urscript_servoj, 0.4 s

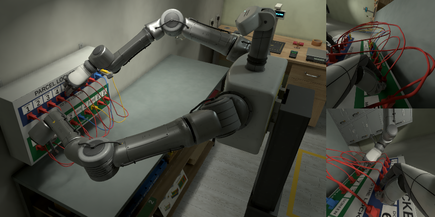R joints 109 19 -128 68 39 5 44, 807 147 343, 62 2 -78, 1 100 3, 1, tips 17 38 133, 17 62 135, 7 48 68, -11 46 61. L joints 56 54 -57 72 109 -38 -94, 809 305 175, 63 -2 -78, 0 100 -2, 1, tips 17 -39 134, 18 -64 135, 7 -49 68, -11 -46 60. Torso joints 873. Base. Camera -72 964 1028, 37 -75 -56, -89 -46 3
servoj([1.9079, 0.3264, -2.2338, 1.1790, 0.6816, 0.0834, 0.7705]) # right
rq_move(252) # right
set_thumb([0.017, 0.038, 0.133]) # right
set_index([0.017, 0.062, 0.135]) # right
set_middle([0.007, 0.048, 0.068]) # right
set_ring([-0.011, 0.046, 0.061]) # right
servoj([0.9755, 0.9384, -0.9938, 1.2578, 1.8977, -0.6663, -1.6404]) # left
rq_move(254) # left
set_thumb([0.017, -0.039, 0.134]) # left
set_index([0.018, -0.064, 0.135]) # left
set_middle([0.007, -0.049, 0.068]) # left
set_ring([-0.011, -0.046, 0.060]) # left
set_torso([0.873])
set_base([0.000, 0.000, 0.0000])

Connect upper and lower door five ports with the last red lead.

servoj([1.8910, 0.2534, -2.3383, 1.0259, 0.7386, 0.1946, 0.8001]) # right
rq_move(255) # right
set_thumb([0.021, 0.075, 0.114]) # right
set_index([0.025, 0.025, 0.114]) # right
servoj([0.9978, 0.8625, -0.9586, 1.1059, 1.9221, -0.7269, -1.7283]) # left
rq_move(255) # left
set_thumb([0.021, -0.078, 0.113]) # left
set_index([0.025, -0.024, 0.113]) # left
set_middle([0.007, -0.049, 0.067]) # left
set_base([0.000, 0.000, 0.0005])
